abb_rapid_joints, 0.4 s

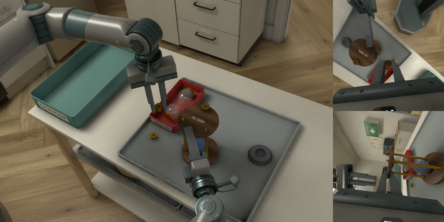R joints 16 1 -28 85 -91 41 12, 611 166 184, 36 93 0, 0 0 -100, 10. L joints 73 47 -76 109 -101 95 132, 570 259 249, 0 0 -100, -95 31 0, 23. Torso joints 859. Base. Camera 309 -376 1015, 27 60 -76, 84 -52 -11
T_ROB_R: MoveAbsJ [15.7,0.8,-28.0,84.6,-91.1,41.2,12.4], vmax, fine, tool0;
T_ROB_R: g_MoveTo 10.4;
T_ROB_L: MoveAbsJ [72.7,47.4,-76.3,109.4,-100.9,94.6,131.9], vmax, fine, tool0;
T_ROB_L: g_MoveTo 23.2;
Set_torso [859.2];
Set_base [0.0,0.0,0.0];

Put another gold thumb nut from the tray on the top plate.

T_ROB_R: MoveAbsJ [15.7,0.7,-28.0,84.6,-91.0,41.2,12.4], vmax, fine, tool0;
T_ROB_R: g_MoveTo 0.0;
T_ROB_L: MoveAbsJ [74.7,30.8,-75.7,93.4,-102.9,96.7,153.0], vmax, fine, tool0;
T_ROB_L: g_MoveTo 15.6;
Set_base [-0.1,0.0,0.0];
